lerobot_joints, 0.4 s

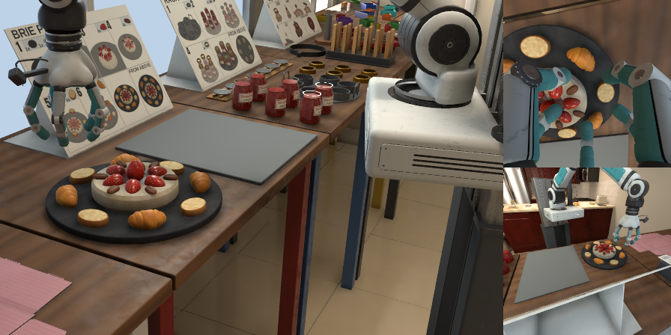R joints -11 43 77 0 59 91, 690 125 1008, 1 0 -100, 18 -98 0, 70, tips 0 -43 146, 40 -13 147, 25 34 146, -25 34 146, -41 -13 146. Torso joints 733. Camera 211 1123 1413, 13 -91 -40, -99 -16 4
{"j1.pos": -11.1, "j2.pos": 43.0, "j3.pos": 77.4, "j4.pos": 0.3, "j5.pos": 59.1, "j6.pos": 90.5, "grip.pos": 44, "thumb_x.pos": 0.0, "thumb_y.pos": -43.4, "thumb_z.pos": 146.2, "index_x.pos": 40.5, "index_y.pos": -13.3, "index_z.pos": 146.6, "middle_x.pos": 24.9, "middle_y.pos": 34.1, "middle_z.pos": 146.3, "ring_x.pos": -25.2, "ring_y.pos": 34.4, "ring_z.pos": 146.2, "little_x.pos": -40.5, "little_y.pos": -13.1, "little_z.pos": 146.4, "t1.pos": 733.4}

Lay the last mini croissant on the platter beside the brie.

{"j1.pos": -4.4, "j2.pos": 34.0, "j3.pos": 87.0, "j4.pos": 0.2, "j5.pos": 58.8, "j6.pos": 83.9, "grip.pos": 66, "thumb_x.pos": 0.0, "thumb_y.pos": -61.2, "thumb_z.pos": 146.2, "index_x.pos": 58.0, "index_y.pos": -19.1, "index_z.pos": 146.6, "middle_x.pos": 36.1, "middle_y.pos": 50.1, "middle_z.pos": 146.3, "ring_x.pos": -36.2, "ring_y.pos": 50.1, "ring_z.pos": 146.3, "little_x.pos": -58.0, "little_y.pos": -19.5, "little_z.pos": 146.3, "t1.pos": 733.3}
